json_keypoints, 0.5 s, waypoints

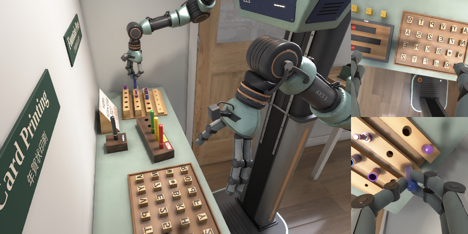R 395 -563 123, 8 -7 -99, 54 -84 10, 3, tips 0 -11 145, 12 9 146, -12 9 146. L 402 264 269, 37 0 -93, 0 -100 0, 126, tips 0 75 145, 12 -74 147, -12 -74 147. Base. Camera 617 559 625, -31 -77 -56, -93 38 0
{"right": {"points": [386.0, -554.6, 242.8, 389.1, -553.4, 122.3, 401.2, -572.3, 124.5], "thumb": [0.0, -10.7, 144.6], "index": [11.5, 9.1, 146.1], "middle": [-11.5, 8.7, 145.7]}, "left": {"points": [357.5, 264.3, 380.2, 401.8, 191.0, 268.8, 402.2, 337.1, 268.6], "thumb": [0.0, 75.1, 145.4], "index": [11.5, -74.1, 146.5], "middle": [-11.5, -74.1, 146.5]}, "base": [0.0, 0.0, 0.000]}

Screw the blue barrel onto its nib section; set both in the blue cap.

{"right": {"points": [381.0, -568.1, 237.4, 382.8, -564.9, 117.0, 402.6, -567.1, 118.9], "thumb": [0.0, 6.1, 135.8], "index": [11.5, -6.6, 138.9], "middle": [-11.5, -4.5, 139.8]}, "left": {"points": [357.6, 264.1, 380.0, 401.9, 190.8, 268.7, 402.3, 336.9, 268.5]}, "base": [0.0, 0.1, 0.000]}
